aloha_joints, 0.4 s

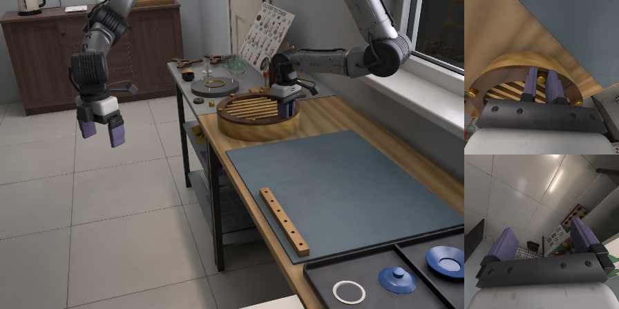R joints 45 14 -59 71 44 -89 45, 558 -85 198, 0 0 -100, 0 100 0, 94. L joints -6 36 -95 119 -9 -83 -5, -32 113 85, -1 0 -100, 99 -17 -1, 18. Torso joints 549. Base. Camera 1213 772 669, -72 -51 -46, -56 83 -4
[-0.109, 0.631, -1.653, 2.068, -0.153, -1.448, -0.082, 0.19, 0.787, 0.248, -1.029, 1.246, 0.770, -1.558, 0.788, 1.00, 0.549, 0.000, 0.000, 0.000]

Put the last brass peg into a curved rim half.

[-0.109, 0.630, -1.654, 2.065, -0.155, -1.445, -0.081, 0.30, 0.787, 0.248, -1.029, 1.247, 0.770, -1.559, 0.788, 1.00, 0.549, 0.000, 0.000, 0.000]
